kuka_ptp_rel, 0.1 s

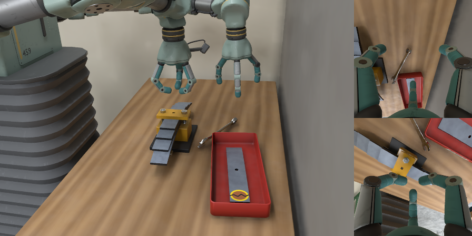R joints 106 2 -110 85 -97 86 -37, 486 55 1012, 0 0 -100, 0 -100 0, 27, tips 0 -22 132, 19 11 132, -18 11 132. L joints 89 25 -90 59 -128 105 35, 652 222 981, 7 5 -100, 84 54 8, 123, tips 0 68 147, 60 -35 147, -61 -35 147. Torso joints 409. Base. Camera 698 -824 1368, -21 87 -44, 98 21 -4

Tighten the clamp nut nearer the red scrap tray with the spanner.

L: PTP_REL {A1 0.12, A2 -0.33, A3 -0.68, A4 0.61, A5 0.37, A6 -0.10, A7 -2.87}
L: GRIP(108.7)
L: SET_index({index_x -3.3, index_y 1.9, index_z 0.9})
L: SET_middle({middle_x 3.8, middle_y 1.7, middle_z 0.9})
